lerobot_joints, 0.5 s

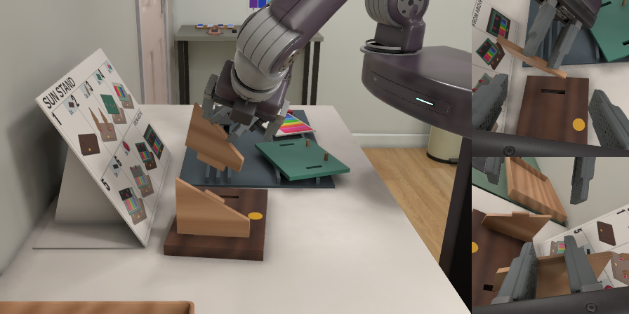R joints 2 6 91 68 -53 -71 142, 478 -34 150, 66 73 -19, 58 -33 74, 33. L joints 2 17 60 56 -128 -67 -153, 480 44 186, -6 -73 -68, -88 36 -31, 94. Torso joints 721. Base. Camera 711 792 443, -27 -88 -38, -96 29 1
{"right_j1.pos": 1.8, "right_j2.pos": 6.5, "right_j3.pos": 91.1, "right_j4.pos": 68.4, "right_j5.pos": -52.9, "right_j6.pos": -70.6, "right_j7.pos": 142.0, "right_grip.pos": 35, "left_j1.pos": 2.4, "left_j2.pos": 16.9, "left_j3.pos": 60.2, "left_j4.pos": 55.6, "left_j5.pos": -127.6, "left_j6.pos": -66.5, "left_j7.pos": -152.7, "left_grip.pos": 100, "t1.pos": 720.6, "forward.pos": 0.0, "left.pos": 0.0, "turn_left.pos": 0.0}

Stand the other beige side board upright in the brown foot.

{"right_j1.pos": 5.9, "right_j2.pos": 23.6, "right_j3.pos": 82.1, "right_j4.pos": 57.4, "right_j5.pos": -71.0, "right_j6.pos": -81.1, "right_j7.pos": 159.9, "right_grip.pos": 0, "left_j1.pos": 2.4, "left_j2.pos": 16.9, "left_j3.pos": 60.2, "left_j4.pos": 55.6, "left_j5.pos": -127.6, "left_j6.pos": -66.6, "left_j7.pos": -152.7, "left_grip.pos": 100, "t1.pos": 720.6, "forward.pos": -0.1, "left.pos": 0.1, "turn_left.pos": 0.0}
